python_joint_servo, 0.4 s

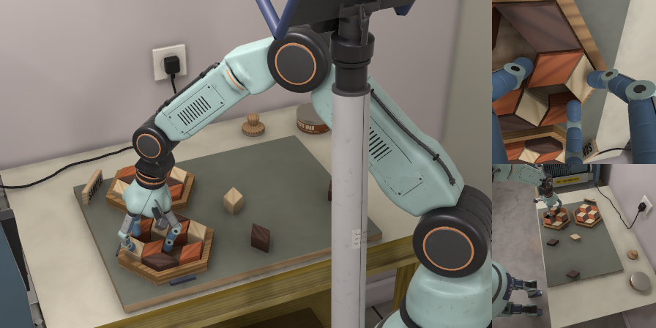R joints -49 37 92 -3 34 -15, 368 462 74, 9 19 -98, 41 89 21, 54, tips 0 -56 147, 22 12 146, -21 12 146. Torso joints 289. Base. Camera -928 630 1111, 80 -24 -55, -30 -96 -1
arm.servo_j([-0.856, 0.644, 1.612, -0.056, 0.599, -0.256])
arm.gripper.move(0.054)
arm.move_thumb(0.000, -0.056, 0.147)
arm.move_index(0.022, 0.012, 0.146)
arm.move_middle(-0.021, 0.012, 0.146)
torso.move(0.289)
base.move(0.000, 0.000, 0.000)

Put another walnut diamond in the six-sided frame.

arm.servo_j([-0.855, 0.636, 1.625, -0.055, 0.594, -0.257])
arm.move_middle(-0.022, 0.013, 0.146)
